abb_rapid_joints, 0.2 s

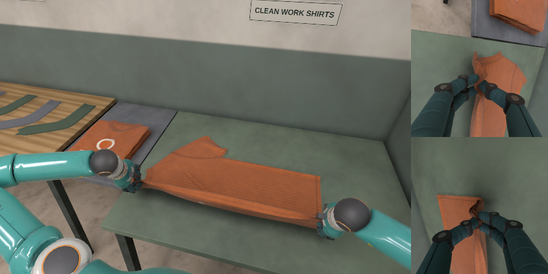R joints 126 110 -90 138 -104 66 61, 477 -320 104, 53 -1 -85, -85 0 -53, 0, tips 0 -9 145, 12 6 146, -12 5 146. L joints 124 107 -87 139 -106 67 67, 479 298 103, 53 0 -85, 85 1 53, 0, tips 0 6 145, 12 -8 146, -12 -7 145. Torso joints 345. Base. Camera -82 -111 787, 77 22 -60, 28 -96 0
T_ROB_R: MoveAbsJ [126.3,110.3,-90.3,138.2,-103.9,65.9,61.2], vmax, fine, tool0;
T_ROB_R: g_MoveTo 0.0;
T_ROB_R: Set_thumb [0.0,-8.6,144.7];
T_ROB_R: Set_index [11.5,5.6,145.6];
T_ROB_R: Set_middle [-11.5,5.3,145.9];
T_ROB_L: MoveAbsJ [124.1,106.6,-87.1,139.4,-105.5,67.5,66.9], vmax, fine, tool0;
T_ROB_L: g_MoveTo 0.0;
T_ROB_L: Set_thumb [0.0,6.3,144.7];
T_ROB_L: Set_index [11.5,-8.4,146.0];
T_ROB_L: Set_middle [-11.5,-6.8,145.5];
Set_torso [344.8];
Set_base [0.0,0.0,0.0];

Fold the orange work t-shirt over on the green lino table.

T_ROB_R: MoveAbsJ [125.0,111.5,-90.8,140.2,-105.1,65.1,62.2], vmax, fine, tool0;
T_ROB_R: Set_thumb [0.0,20.9,124.9];
T_ROB_R: Set_index [11.5,-16.8,132.9];
T_ROB_R: Set_middle [-11.5,-18.6,132.3];
T_ROB_L: MoveAbsJ [122.7,107.4,-87.5,141.6,-106.8,67.1,68.3], vmax, fine, tool0;
T_ROB_L: Set_thumb [0.0,-24.2,124.0];
T_ROB_L: Set_index [11.5,16.6,132.6];
T_ROB_L: Set_middle [-11.5,16.5,132.3];
Set_base [0.1,0.0,0.0];
